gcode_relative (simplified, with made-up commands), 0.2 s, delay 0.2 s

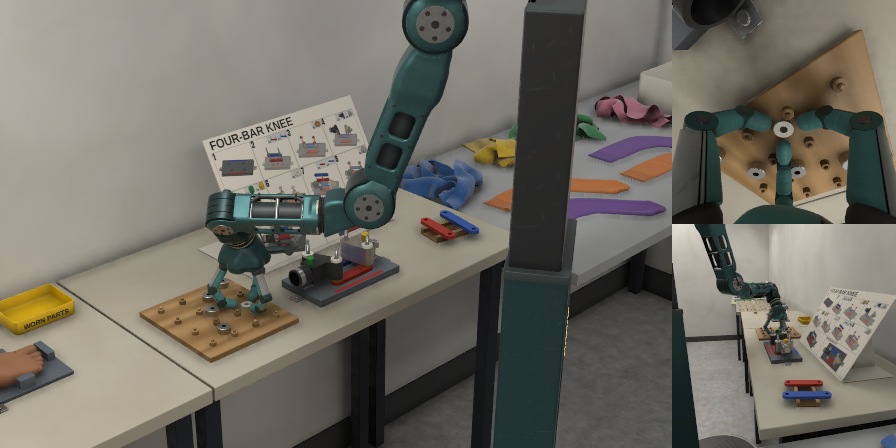R 433 -11 11, 0 0 -100, 11 99 0, 33, tips 0 -25 136, 21 12 137, -21 12 137. Base. Camera -185 1736 1052, 22 -88 -42, -97 -24 -1

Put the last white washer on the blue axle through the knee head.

G91 G1 X0.0 Y0.0 Z0.0 A0.0 B0.0 C0.0 S26.4
M100 (thumb) 0.0 4.9 1.0
M100 (index) -4.1 -2.9 -0.3
M100 (middle) 4.4 -2.1 -0.4
